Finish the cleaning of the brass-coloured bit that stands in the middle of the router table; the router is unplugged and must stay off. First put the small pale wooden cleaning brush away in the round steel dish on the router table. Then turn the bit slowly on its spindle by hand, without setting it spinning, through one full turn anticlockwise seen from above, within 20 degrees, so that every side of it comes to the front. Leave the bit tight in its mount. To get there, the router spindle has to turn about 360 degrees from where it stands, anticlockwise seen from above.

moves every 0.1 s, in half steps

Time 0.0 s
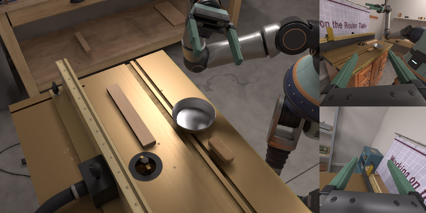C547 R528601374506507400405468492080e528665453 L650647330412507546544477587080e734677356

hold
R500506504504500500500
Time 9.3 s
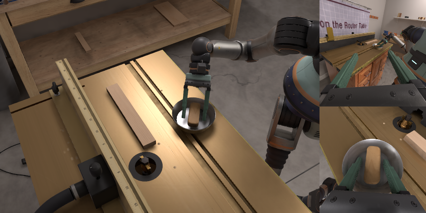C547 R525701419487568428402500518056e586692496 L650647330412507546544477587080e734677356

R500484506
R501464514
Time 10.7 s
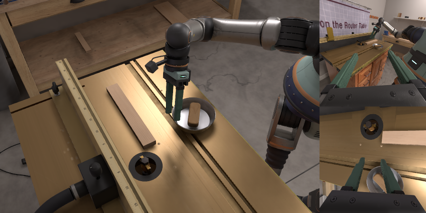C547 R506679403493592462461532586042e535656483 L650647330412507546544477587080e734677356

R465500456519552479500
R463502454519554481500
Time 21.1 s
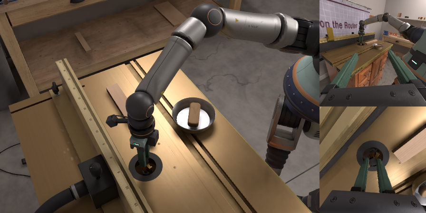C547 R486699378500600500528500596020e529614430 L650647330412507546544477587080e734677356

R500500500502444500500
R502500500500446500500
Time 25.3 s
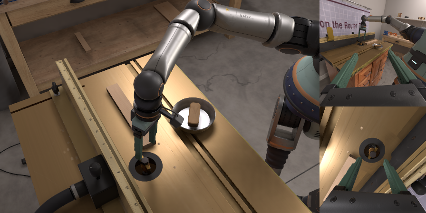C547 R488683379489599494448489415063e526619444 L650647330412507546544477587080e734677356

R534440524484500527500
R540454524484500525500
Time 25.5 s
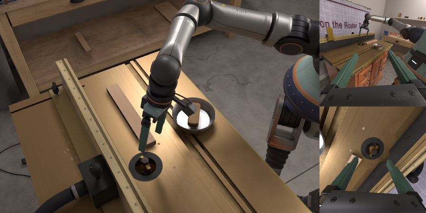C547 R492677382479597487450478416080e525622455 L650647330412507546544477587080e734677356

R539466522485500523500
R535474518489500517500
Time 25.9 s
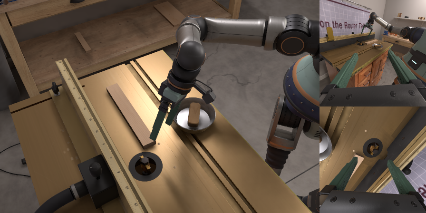C547 R498672385468593480453466418080e525643463 L650647330412507546544477587080e734677356

hold
hold
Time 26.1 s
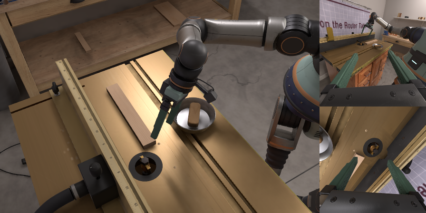C547 R499672385468593480453466418080e525644463 L650647330412507546544477587080e734677356

hold
hold
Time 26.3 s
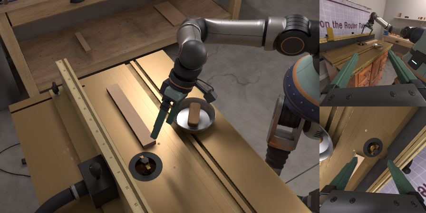C547 R499672385468593480453466418080e525644463 L650647330412507546544477587080e734677356

hold
hold
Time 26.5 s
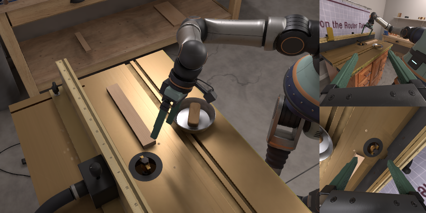C547 R499672385468593480453466418080e525644463 L650647330412507546544477587080e734677356

hold
hold
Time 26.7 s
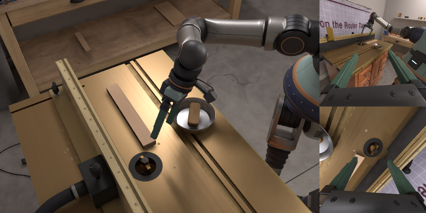C547 R499672385468593480453466418080e525644463 L650647330412507546544477587080e734677356

hold
hold
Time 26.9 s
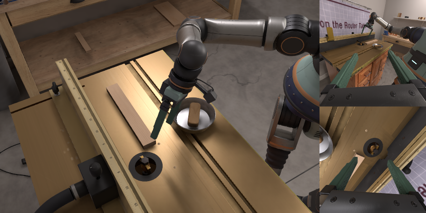C547 R499672385468593480453466418080e525644463 L650647330412507546544477587080e734677356

done
